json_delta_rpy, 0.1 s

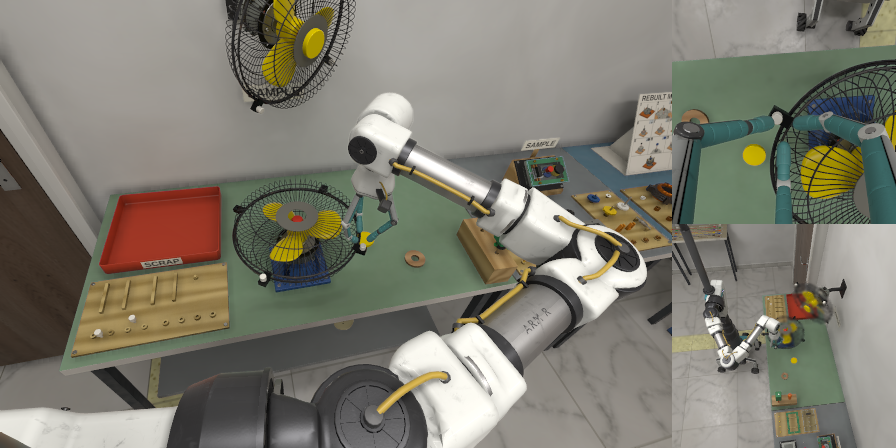R 490 -296 1009, 2 3 -100, 43 90 3, 24, tips 0 -19 199, 15 9 199, -16 9 200. Base. Camera -39 -154 1601, 69 -10 -72, -9 -99 6

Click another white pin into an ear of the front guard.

{"arm": {"position": {"x": -2.8, "y": 20.5, "z": 8.3}, "rotation": {"roll": 0.0, "pitch": -0.1, "yaw": 1.7}}}
